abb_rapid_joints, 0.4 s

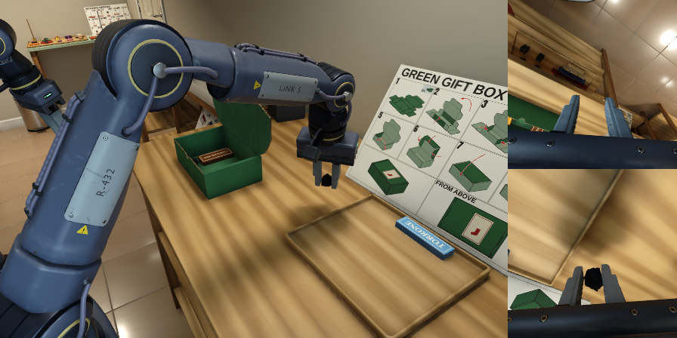R joints -8 37 -38 69 11 63 -35, 581 -377 84, 20 4 -98, -16 99 1, 24. L joints -47 -8 -21 113 -29 71 32, 356 189 183, 26 0 -97, 1 100 0, 34. Torso joints 380. Base. Camera 11 -584 478, 70 49 -52, 54 -84 -6
T_ROB_R: MoveAbsJ [-8.1,36.8,-38.2,68.6,10.8,63.3,-35.0], vmax, fine, tool0;
T_ROB_R: g_MoveTo 24.1;
T_ROB_L: MoveAbsJ [-47.3,-7.6,-21.2,113.4,-28.8,70.6,32.2], vmax, fine, tool0;
T_ROB_L: g_MoveTo 34.1;
Set_torso [379.6];
Set_base [0.0,0.0,0.0];

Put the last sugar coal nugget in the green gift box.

T_ROB_R: MoveAbsJ [-28.4,33.9,-44.2,81.0,5.9,62.4,-8.5], vmax, fine, tool0;
T_ROB_R: g_MoveTo 15.5;
T_ROB_L: MoveAbsJ [-47.3,-7.6,-21.2,113.3,-28.8,70.6,32.1], vmax, fine, tool0;
Set_base [0.0,-0.1,0.0];
